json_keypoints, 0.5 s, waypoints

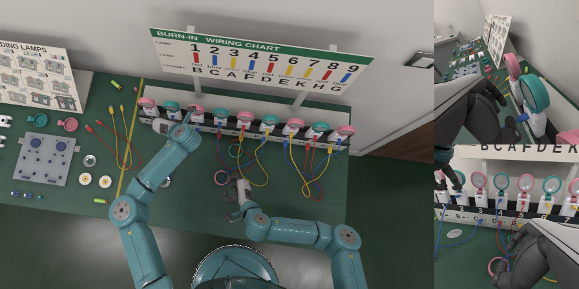R 449 133 114, 11 61 -79, 98 -18 0, 12, tips 18 28 107, 18 66 108, 7 43 74. L 648 368 168, 44 -5 -90, 2 -100 7, 12, tips 17 -28 106, 18 -66 107, 7 -43 74. Base. Camera 292 151 1357, 24 3 -97, 14 -99 1
{"right": {"points": [435.7, 60.1, 208.7, 433.5, 135.5, 114.0, 464.9, 129.8, 114.2], "thumb": [17.8, 27.7, 106.8], "index": [17.6, 65.8, 107.7], "middle": [6.5, 43.3, 73.8]}, "left": {"points": [595.2, 375.0, 275.6, 648.3, 352.7, 169.1, 647.6, 384.2, 166.8], "thumb": [17.0, -28.1, 106.1], "index": [17.7, -65.9, 107.4], "middle": [6.5, -43.4, 73.9]}, "base": [0.0, 0.0, 0.000]}

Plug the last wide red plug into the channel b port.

{"right": {"points": [438.2, 59.3, 207.7, 435.3, 134.8, 113.0, 467.2, 129.2, 113.2], "thumb": [17.6, 27.1, 107.6], "index": [17.5, 65.8, 107.6], "middle": [6.6, 43.5, 73.2]}, "left": {"points": [552.1, 434.9, 285.2, 601.8, 381.2, 188.7, 619.2, 408.4, 187.9], "thumb": [17.1, -28.0, 106.2], "index": [17.5, -66.2, 107.6], "middle": [6.5, -43.5, 74.0]}, "base": [0.0, 0.2, 0.000]}
